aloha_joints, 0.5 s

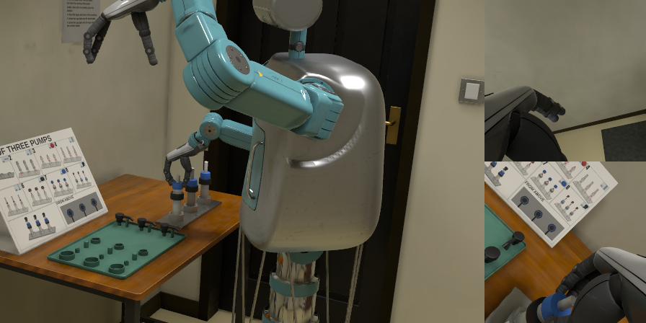R joints -28 27 34 125 25 -70 21, 293 -496 136, -2 -3 -100, 87 -49 0, 28, tips 15 23 124, 21 66 126, 4 66 126. L joints 114 44 -55 106 83 -114 56, 433 224 605, 0 0 -100, -100 0 0, 96, tips 15 12 123, 21 -106 124, 4 -106 125. Torso joints 370. Base. Camera 357 1535 761, -13 -96 -26, -99 11 7
[1.987, 0.776, -0.968, 1.846, 1.451, -1.993, 0.978, 1.00, 0.015, 0.012, 0.123, 0.021, -0.106, 0.124, 0.004, -0.106, 0.125, -0.483, 0.472, 0.595, 2.177, 0.439, -1.222, 0.361, 0.29, 0.015, 0.023, 0.124, 0.021, 0.066, 0.126, 0.004, 0.066, 0.126, 0.370, 0.000, 0.000, 0.000]

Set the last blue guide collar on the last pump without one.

[1.987, 0.777, -0.968, 1.846, 1.452, -1.993, 0.978, 1.00, 0.015, 0.012, 0.123, 0.021, -0.106, 0.124, 0.004, -0.106, 0.125, -0.481, 0.455, 0.574, 2.148, 0.419, -1.184, 0.353, 0.14, 0.016, 0.037, 0.121, 0.020, 0.057, 0.123, 0.004, 0.062, 0.124, 0.370, 0.000, 0.000, 0.000]
